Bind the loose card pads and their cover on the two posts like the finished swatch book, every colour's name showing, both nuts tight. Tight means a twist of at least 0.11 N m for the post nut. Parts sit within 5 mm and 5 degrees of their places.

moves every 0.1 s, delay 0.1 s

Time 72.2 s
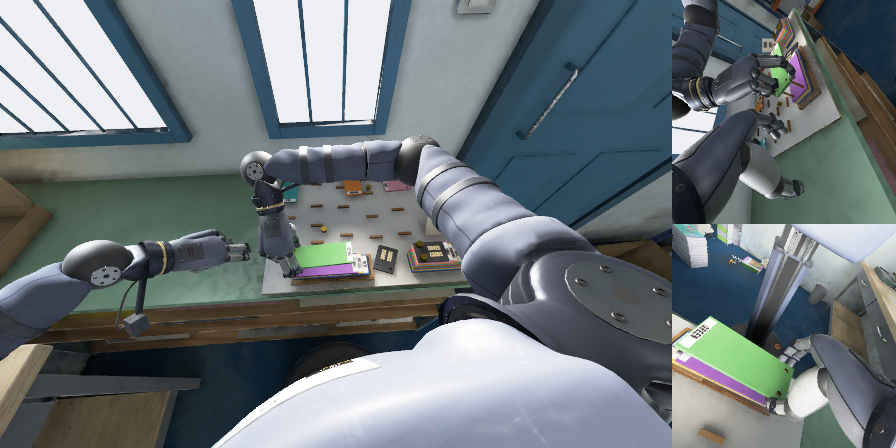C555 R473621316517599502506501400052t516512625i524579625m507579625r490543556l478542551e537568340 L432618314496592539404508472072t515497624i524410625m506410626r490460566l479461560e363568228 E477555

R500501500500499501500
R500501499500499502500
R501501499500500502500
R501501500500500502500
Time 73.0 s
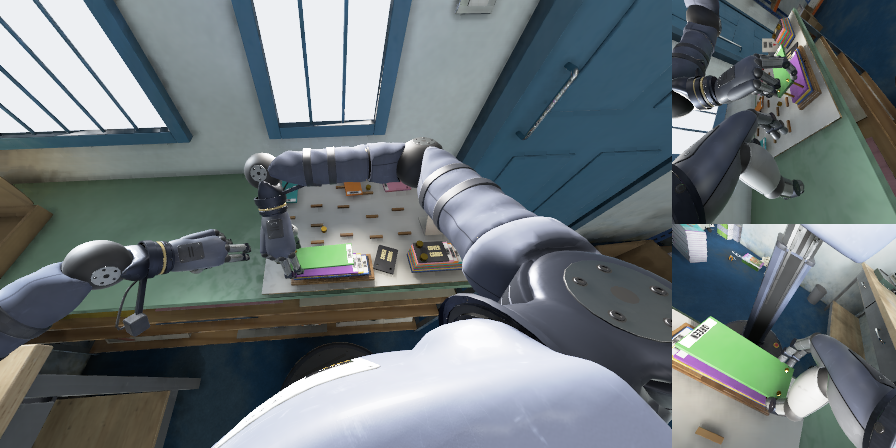C555 R473622316514599502507501400052t516512625i524579625m507579625r490543556l478542551e539569340 L432618314496592539404508472072t515497624i524410625m506410626r490460566l479461560e363568228 E477555

R500514500499500502500
R500517500499500502500
R500516499500500502500
R501513500500500502500
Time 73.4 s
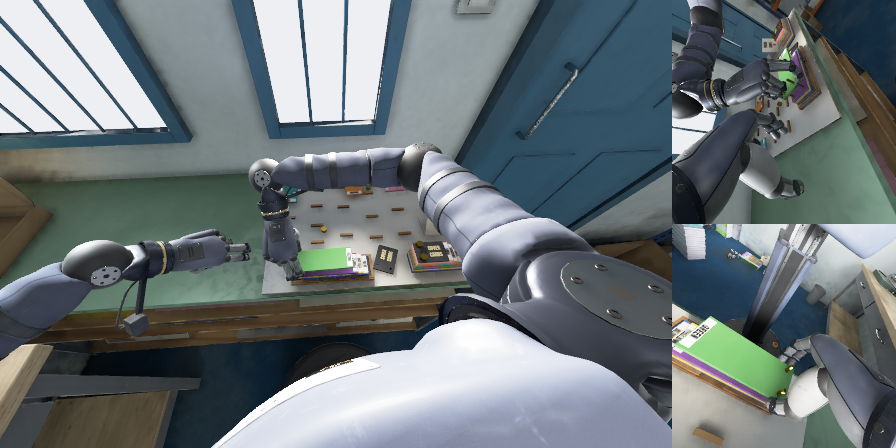C555 R473627316512599501507500400052t516512625i524579625m507579625r490543556l478542551e539572339 L432618314496592539404508472072t515497624i524410625m506410626r490460566l479461560e363568228 E477555

R501510500500500502500
R500506500
R500502500500500501500
hold
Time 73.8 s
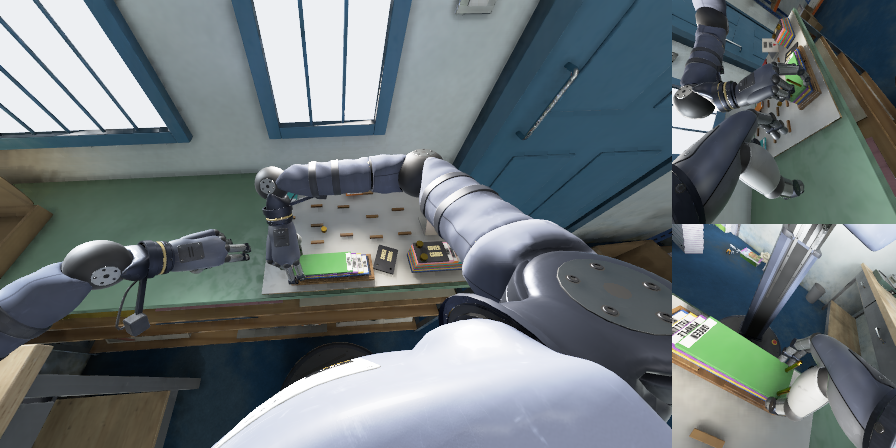C555 R473631316509600501507500400052t516512625i524579625m507579625r490543556l478542551e541575339 L432618314496592539404508472072t515497624i524410625m506410626r490460566l479461560e363568228 E477555

hold
Rt501520497i499491499m500491498
Rt500501500i500499500m500499500
Rt500499500i500501500m500501500
Rt500498500i500503500m500503500
Rt500497500i500504500m500504500
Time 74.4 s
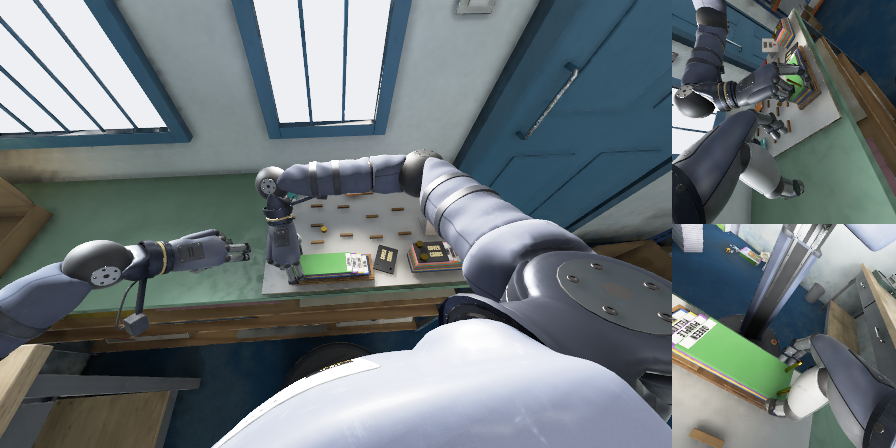C555 R473631316508600501507500400055t516510625i524580625m507580625r490543556l478542551e541575339 L432618314496592539404508472072t515497624i524410625m506410626r490460566l479461560e363568228 E477555

Rt500493500i500508500m500507500r500499502l500499501
Rt500493500i500508500m500508500r500496504l501497503
Rt499496500r500499505l501498505
Rm499503500r500499503l500499503
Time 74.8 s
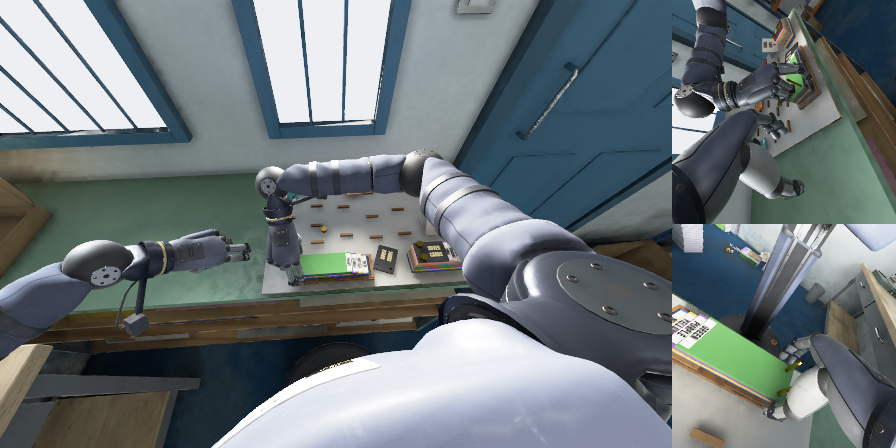C555 R473631316508600501507500400069t516504625i524588626m507587625r490542558l478540552e541575339 L432618314496592539404508472072t515497624i524410625m506410626r490460566l479461560e363568228 E477555

Rt499501500r500501504l500500502
R500493500l500501503
R500480500r500501503e501488504
R500469500r500500502l500500503
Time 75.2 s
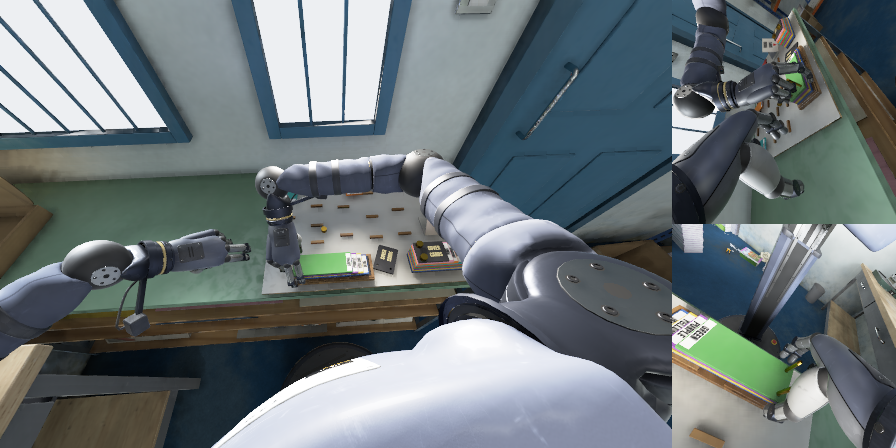C555 R473630316508600501507500400072t515503625i524590626m506590625r490541563l478539556e541574339 L432618314496592539404508472072t515497624i524410625m506410626r490460566l479461560e363568228 E477555

R500464499
R505465504501505500500r500499501
R512468513503514501500r500499501l501500501
R521478523506523503500
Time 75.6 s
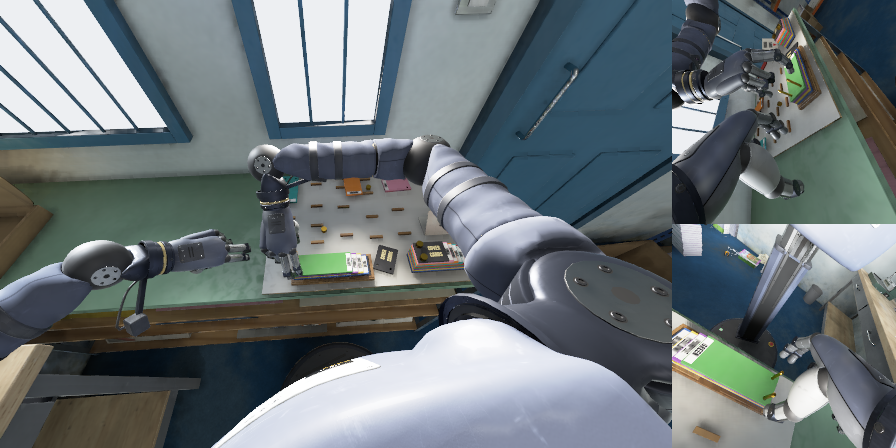C555 R474616317508600502504501400072t515503625i524590626m506590625r490541565l478539559e543567341 L432619314496592539404508472072t515497624i524410625m506410626r490460566l479461560e363568228 E477555

R530490532508531505500e561487498
R535498536508537506500r500500501
R535500537508538507500
R534501536508538508500
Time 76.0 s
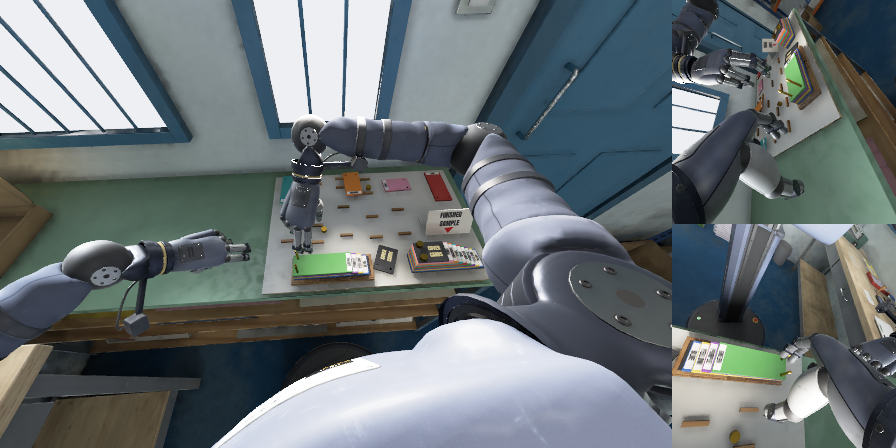C555 R485610329504599510461510409072t515503625i524590626m506590625r490540566l479539560e567562340 L432619314496592539404508472072t515497624i524410625m506410626r490460566l479461560e363568228 E477555

R534501534507538509500
R535500532506538509500
R536500531506538509500e551489466
R536501531506537509500e547487464
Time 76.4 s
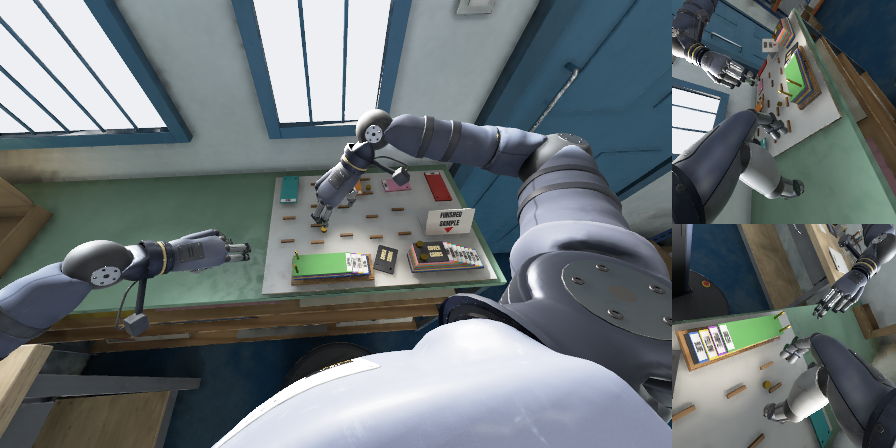C555 R500610344500598519416510446072t515503625i524590626m506590625r490541566l479539560e594560328 L432618314496592539404508472072t515497624i524410625m506410626r490460566l479461560e363568228 E477555

R536501529505537510500
R536501527504538510500
R536500526504538510500
R536500524503537510500
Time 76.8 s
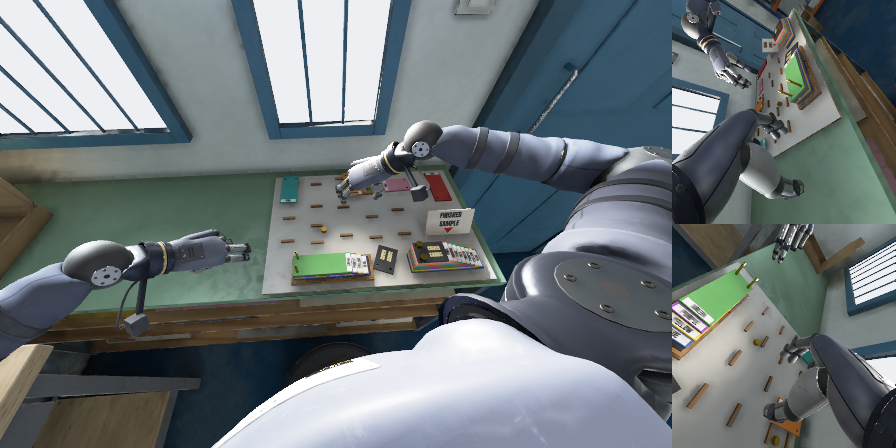C555 R516611357499597526400499501072t515503625i524590626m506590625r490541566l479539560e611555312 L432619314496592539404508472072t515497624i524410625m506410626r490460566l479461560e363568228 E477555

R536500522503537510500
R536500521503538510500
R536500520503538510500
R536501519503538510500
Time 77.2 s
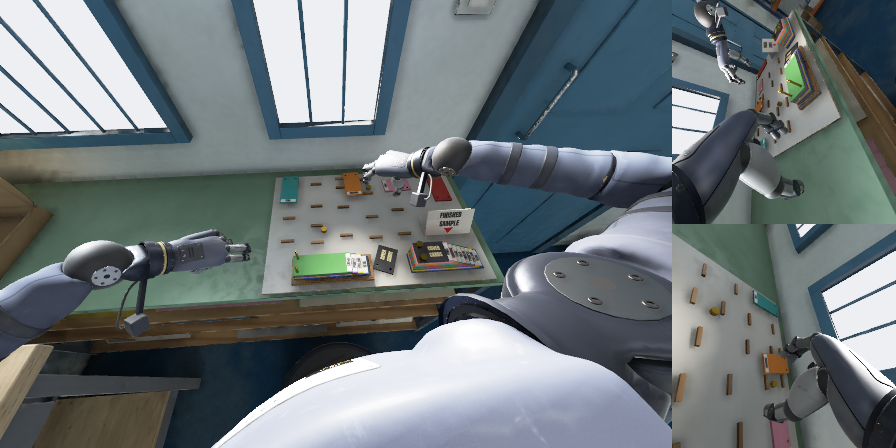C555 R532611367501595531417484553072t515503625i524590626m506590625r490541566l479539560e619550300 L432619314496592539404508472072t515497624i524410625m506410626r490460566l479461560e363568228 E477555

R536502518503538510500
R535503516503538511500
R534505514504538511500
R533506513504539511500
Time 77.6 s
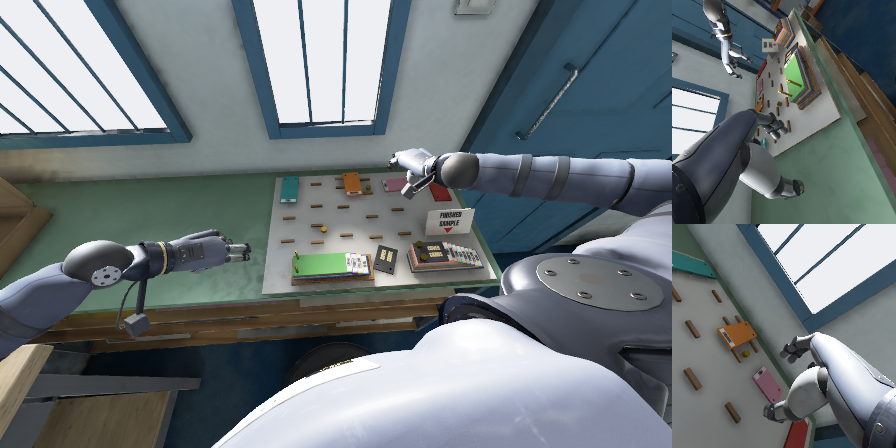C555 R548612375504594533461471588072t515503625i524590626m506590625r490541566l479539560e621548296 L432619314496592539404508472072t515497624i524410625m506410626r490460566l479461560e363568228 E477555

R532507512504539511500
R531508511504538511500
R531509510504538511500
R530510508504538512500
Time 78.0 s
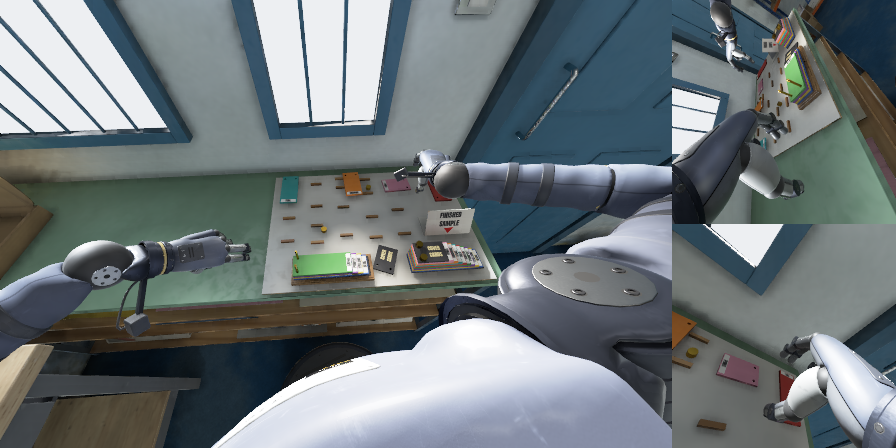C555 R562614380507593536519464591072t515503625i524590626m506590625r490541566l479539560e619551299 L432619314496592539404508472072t515497624i524410625m506410626r490460566l479461560e363568228 E477555

R529512506504538512500e489513516
R529513505505538512500e488510517
R528513505505537512500e488512515
R527514504505537512500e489513513
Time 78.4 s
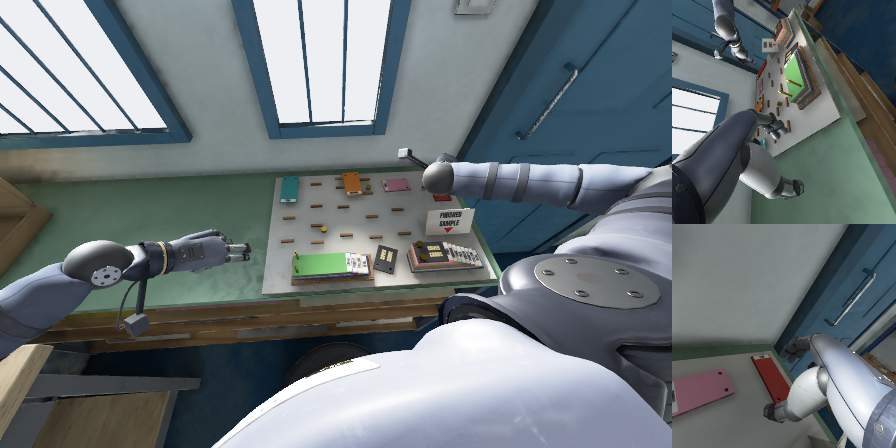C555 R575619383510592538570466563072t515503625i524590626m506590625r490541566l479539560e616556305 L432619314496592539404508472072t515497624i524410625m506410626r490460566l479461560e363568228 E477555

R527515502504537513500e489512512
R523513502504532512500e492507509
R517510501504524509500
R510506500503516505500
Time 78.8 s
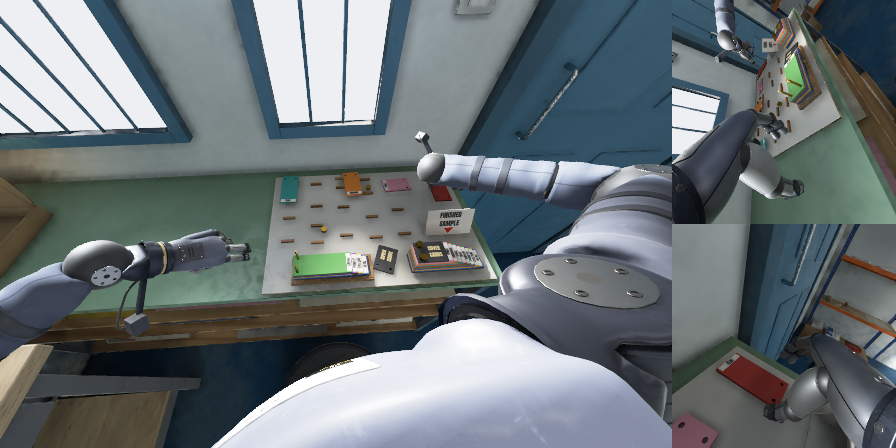C555 R587625384513591539597480516072t515503625i524590626m506590625r490541566l479539560e612560310 L432619314496592539404508472072t515497624i524410625m506410626r490460566l479461560e363568228 E477555

hold
hold
hold
hold
R501500500
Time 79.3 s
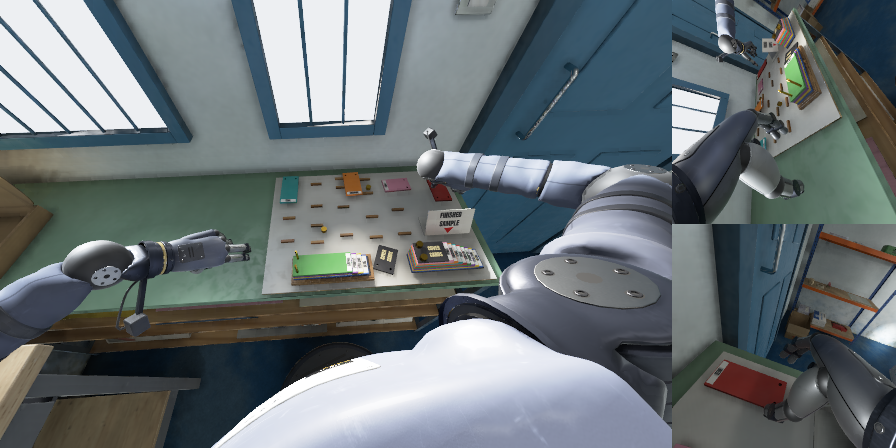C555 R589626384514591540599484502072t515503625i524590626m506590625r490541566l479539560e611562311 L432619314496592539404508472072t515497624i524410625m506410626r490460566l479461560e363568228 E477555

hold
R500500499
hold
hold
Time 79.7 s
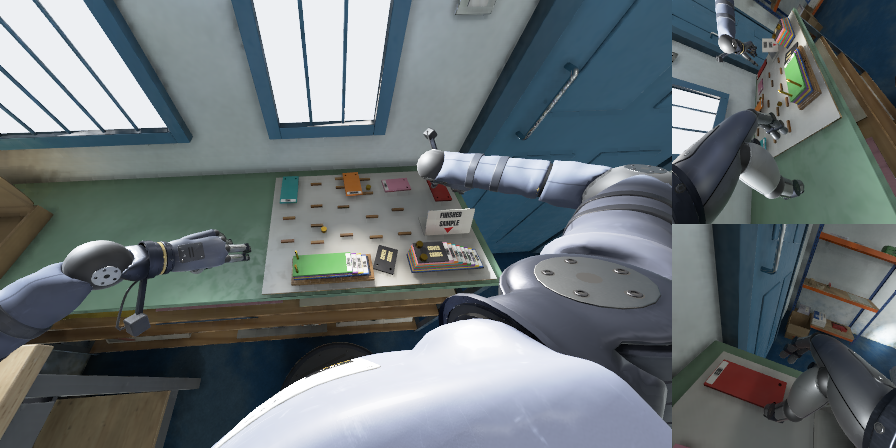C555 R589626384514591540599484502072t515503625i524590626m506590625r490541566l479539560e611562311 L432619314496592539404508472072t515497624i524410625m506410626r490460566l479461560e363568228 E477555

hold
R501503502495500502500t500499500i499501500m500501500
R502507505490500504500
R502511508485500505500i500501500
R502513510482500506500
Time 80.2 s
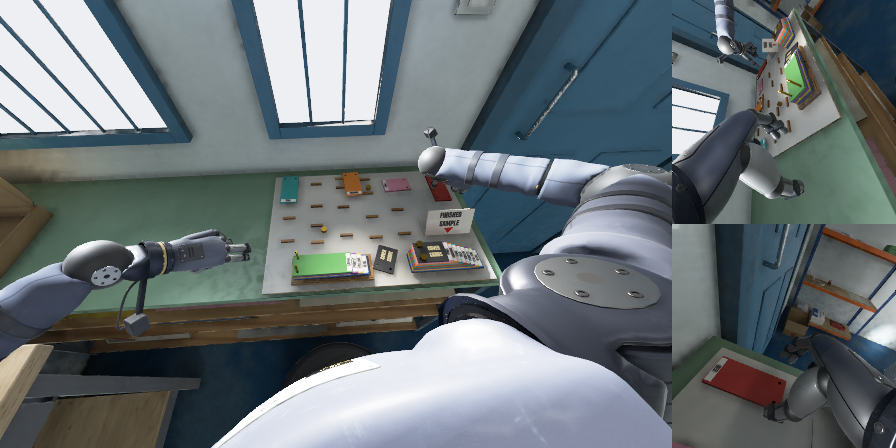C555 R590628385512594533599487503073t515503625i523591626m506590625r490541566l479539560e610562312 L432619314496592539404508472072t515497624i524410625m506410626r490460566l479461560e363568228 E477555

R502514510481500507500
R502514509483500506500
R502513506488500504500
R501512503492500503500
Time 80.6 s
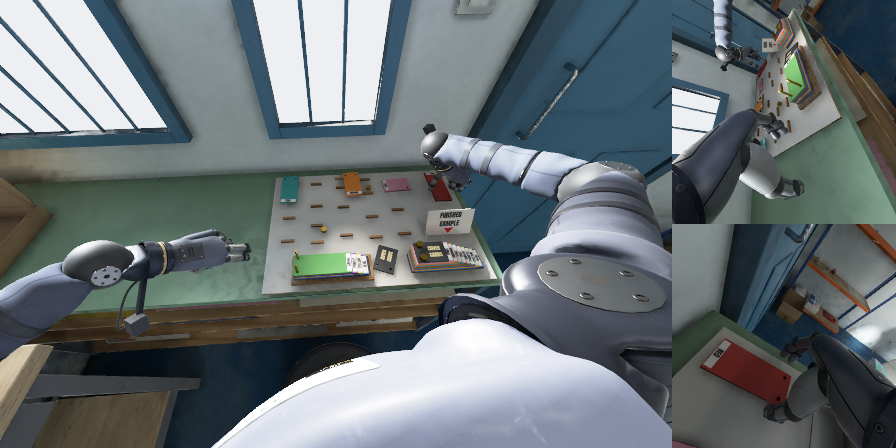C555 R590634388502600507600498505074t515502625i524591626m506591625r490541566l479539560e605565317 L432619314496592539404508472072t515497624i524410625m506410626r490460566l479461560e363568228 E477555

R501512501
R500511500499500500500
R500507500
R500502500
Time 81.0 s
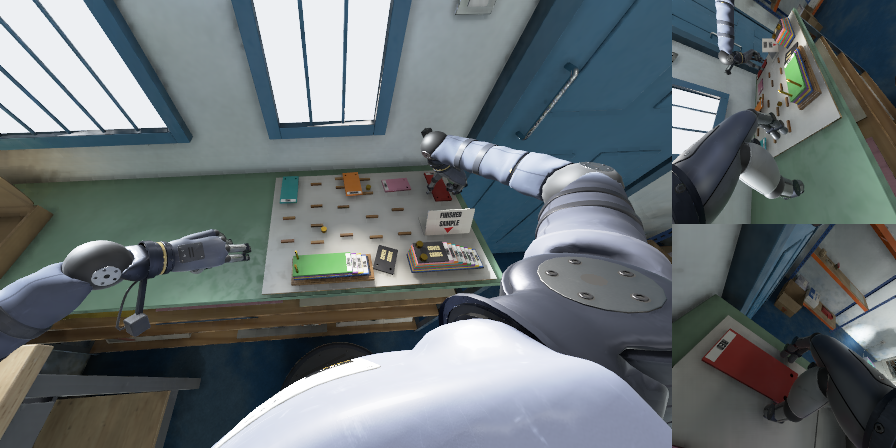C555 R591639388499600499600501505074t515502625i524591626m506591625r490541566l479539560e602567319 L432619314496592539404508472072t515497624i524410625m506410626r490460566l479461560e363568228 E477555

hold
hold
Rt500504500i500496500m500495500
hold
Rt500504500i500496500
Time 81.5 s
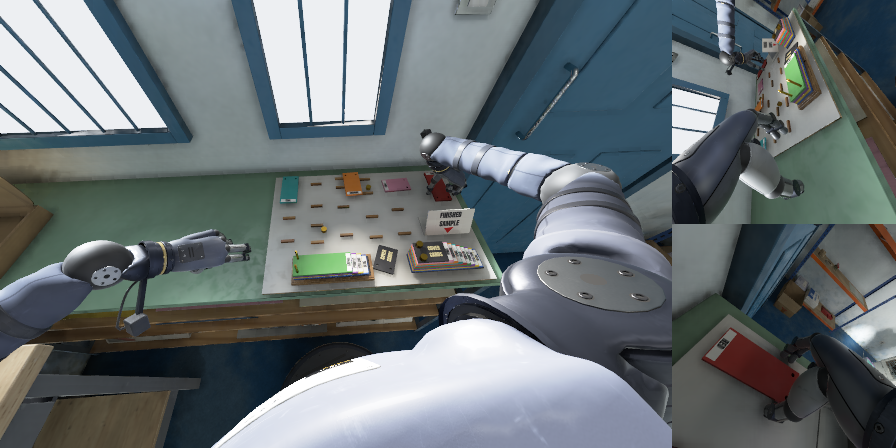C555 R591640388500600500600500505070t515504625i524589626m506589625r490541566l479539560e602567319 L432619314496592539404508472072t515497624i524410625m506410626r490460566l479461560e363568228 E477555

Rt500504500i500496500m500495500
Rt500504500i500495500m500495500
Rt500504500m500495500
Rt500504500i500495500m500495500
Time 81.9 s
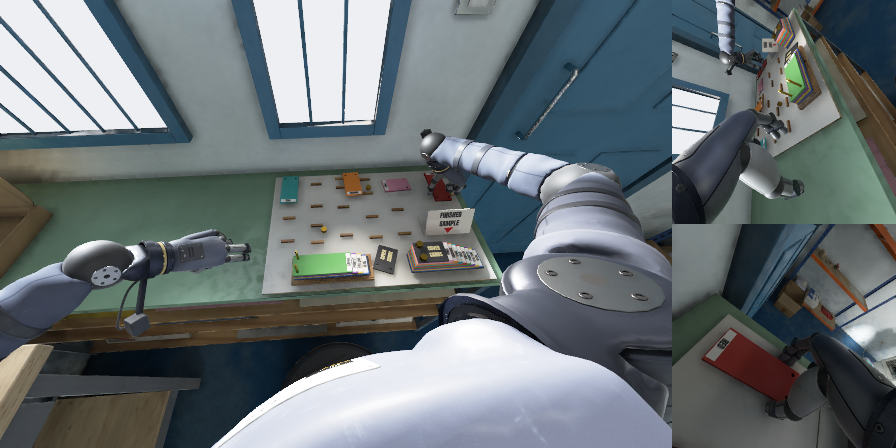C555 R591640388500600500600500505060t515509625i524583626m506583625r490541566l479539560e602567319 L432619314496592539404508472072t515497624i524410625m506410626r490460566l479461560e363568228 E477555

Rt500504500i500495500m500495500
Rt500499500i500495500m500495500
Rt500506500i499497500m500497500r500500499
Rt501523497i499491499m500491498r500500497l500500498
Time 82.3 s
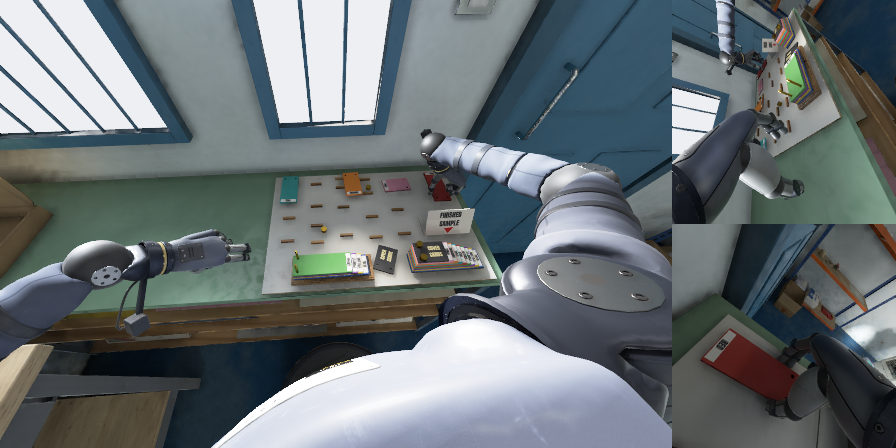C555 R591640388500600500600500505056t515509625i524580626m506579625r490541566l479539560e602567319 L432619314496592539404508472072t515497624i524410625m506410626r490460566l479461560e363568228 E477555

Rt503538491i498484497m500485495
Rt503541489i498481496m500482494r500500497l501500497
Rt504540489i498479496m500480494r500500497
Rt503530491i499483497m500483496l501500497
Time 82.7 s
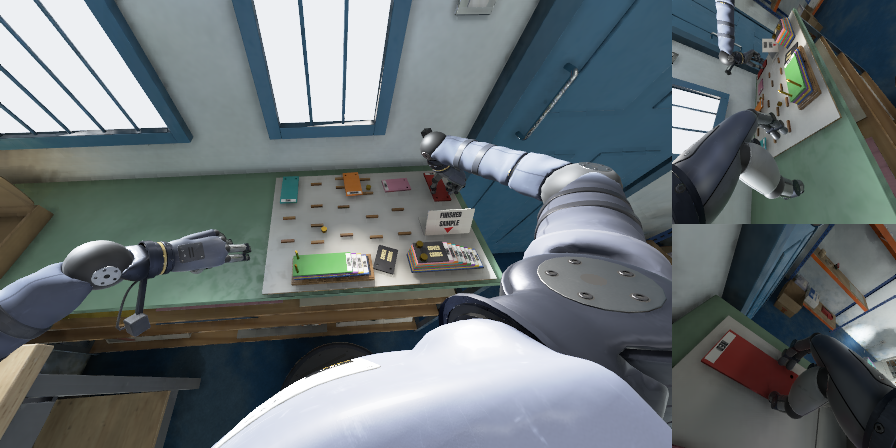C555 R591639389500600500600500505040t515520624i523574625m506576624r490540563l479539557e602567319 L432619314496592539404508472072t515497624i524410625m506410626r490460566l479461560e363568229 E477555

Rt503532490r500500497
Rt504533489i499484496m499482495l500500498
R500500500t504535489i499484496r500500497l500500498
R500491500t504536488m499481494l500500498
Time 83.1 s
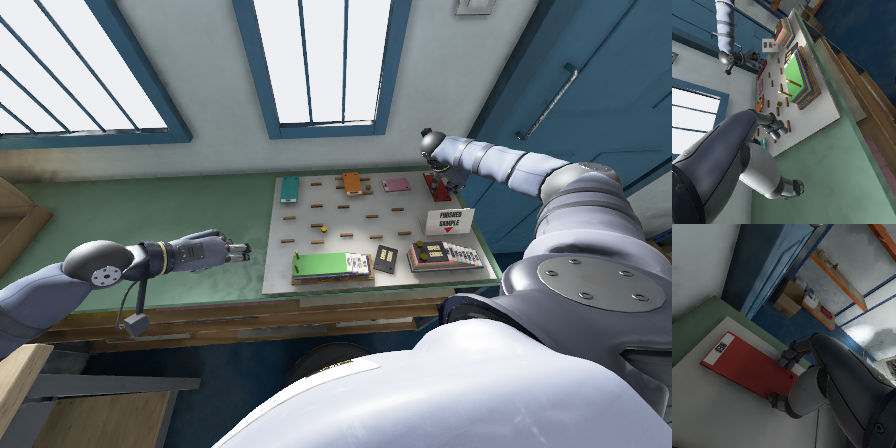C555 R591639389500600500600500505040t514519624i523573625m506575625r491540560l479539554e602567319 L432619314496592539404508472072t515497624i524410625m506410626r490460566l479461560e363568228 E477555

R500484500
R500481500t505536487i499483495r499501498l500501498
R500486500
R500493500
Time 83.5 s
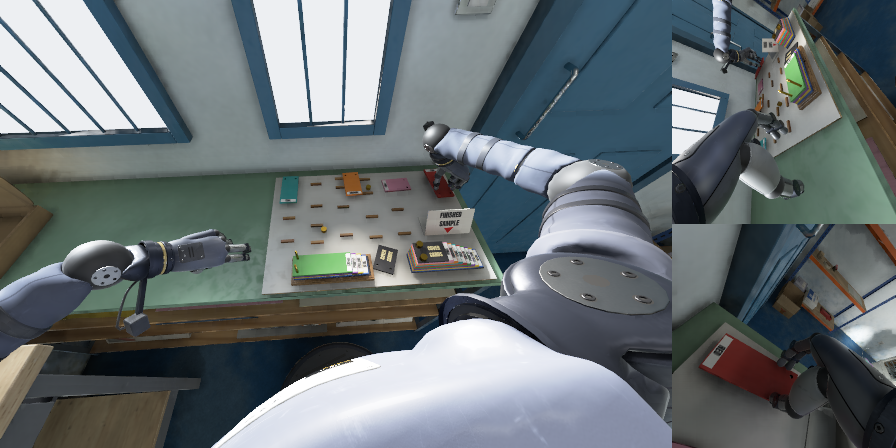C555 R591633388500600500600500505040t513520624i524572625m507576625r490541557l479540552e603565319 L432619314496592539404508472072t515497624i524410625m506410626r490460566l479461560e363568228 E477555

Rr500502499l500501499
hold
hold
R493496495500492500500
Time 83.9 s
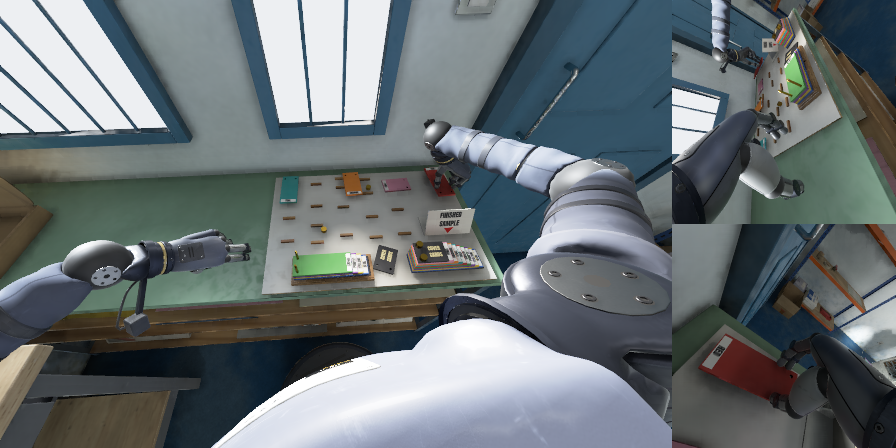C555 R591632388500600500600500505040t513520624i524572625m507576625r490542556l478541551e603565318 L432619314496592539404508472072t515497624i524410625m506410626r490460566l479461560e363568228 E477555

R485492490500483500500
R479488485500475499500
R475486483500470499500
R473485482499468499500
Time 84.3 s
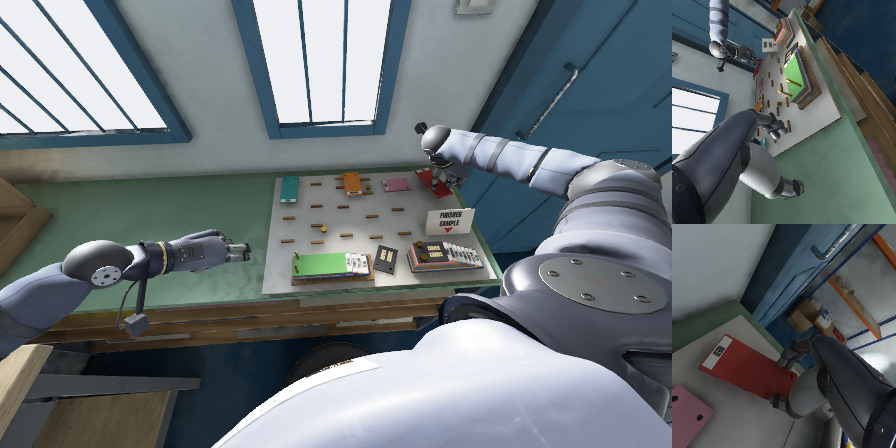C555 R584628384501600499594500533040t513520624i524572625m507576625r490543556l478541551e607562315 L432619314496592539404508472072t515497624i524410625m506410626r490460566l479461560e363568228 E477555

R473486482499468499500
R473487483499468500500
R473487482499468500500
R473488482499468500500
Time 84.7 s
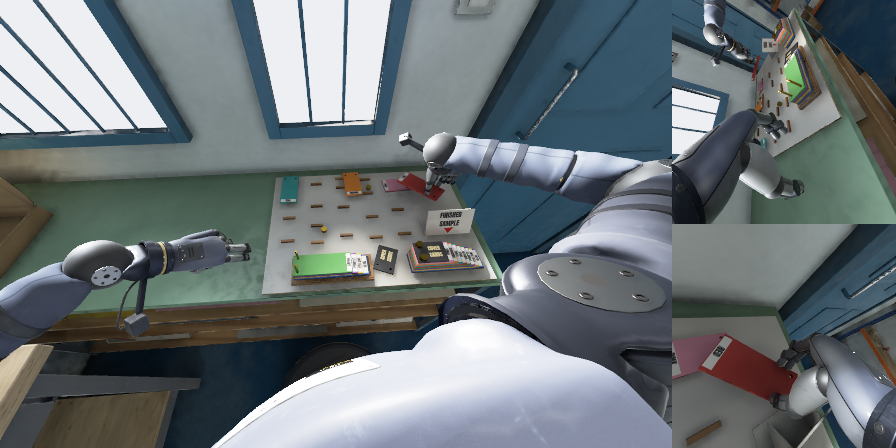C555 R572622376503600499568499573040t512520624i524572625m507576625r490543556l478541551e614557308 L432619314496592539404508472072t515497624i524410625m506410626r490460566l479461560e363568228 E477555

R473489482499468500500
R473490483498468500500
R473491483498468500500
R473492483498468500500
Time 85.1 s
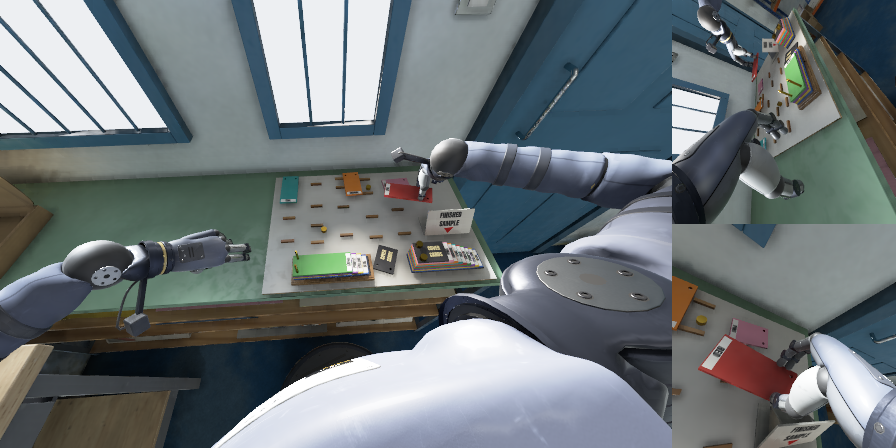C555 R560618369504600498526500597040t512519624i524572625m507576625r490543556l478541551e618553302 L432619314496592539404508472072t515497624i524410625m506410626r490460566l479461560e363568228 E477555

R473492482498468500500
R473493482498468500500
R474495482498468500500
R474496483498468500500
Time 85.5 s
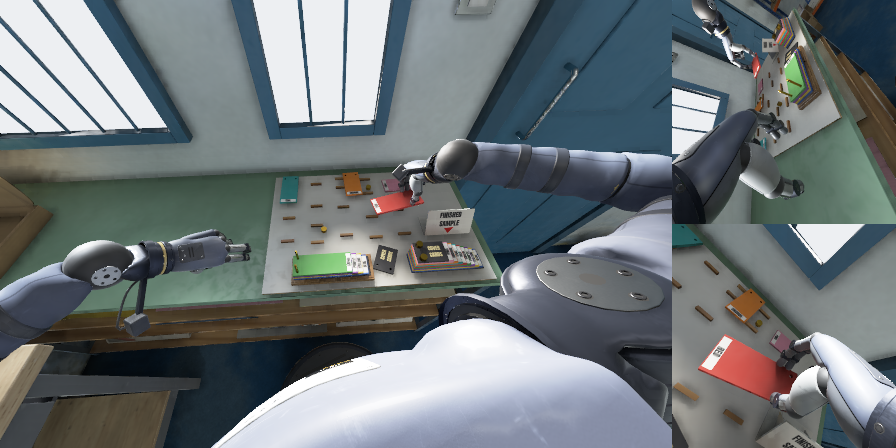C555 R548615361506600498478503597040t512519624i524572625m507576625r490543556l478541551e620550299 L432619314496592539404508472072t515497624i524410625m506410626r490460566l479461560e363568228 E477555

R473496483498468500500
R473497483497468500500
R473499482497468500500
R473500482497469500500
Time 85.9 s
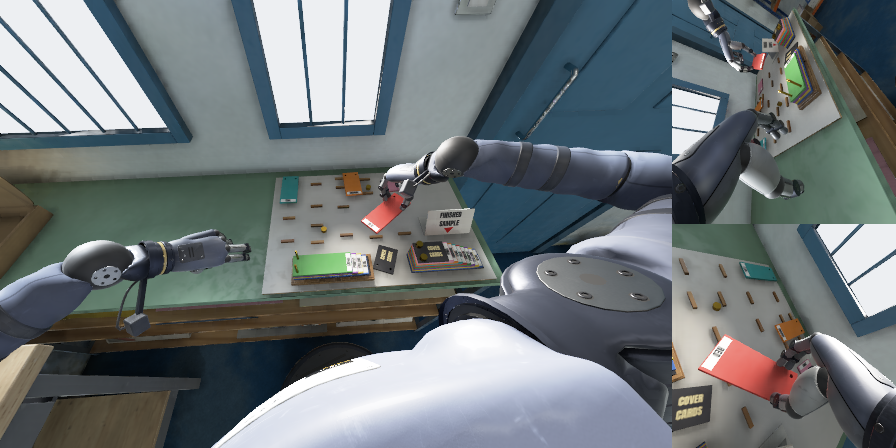C555 R537613354508600498435507576040t512519624i524572625m507576625r490543556l478541551e620550299 L432619314496592539404508472072t515497624i524410625m506410626r490460566l479461560e363568228 E477555

R473499483497468500500e491506516
R473499483497468500500
R473499483497468500500
R473501482496468500500
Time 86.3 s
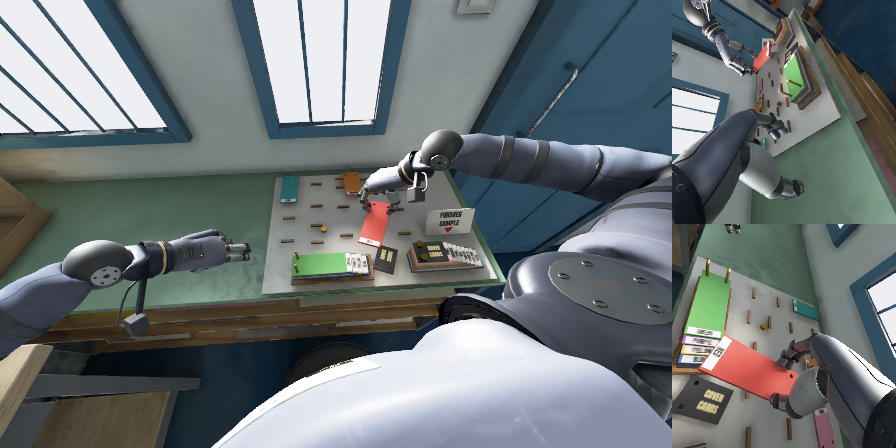C555 R525613346509600498408509538040t512519624i524572625m507576625r490543556l478541551e616553306 L432619314496592539404508472072t515497624i524410625m506410626r490460566l479461560e363568228 E477555

R473500482496468500500
R473499482496468500500
R473498483496468500500
R473499483496468500500
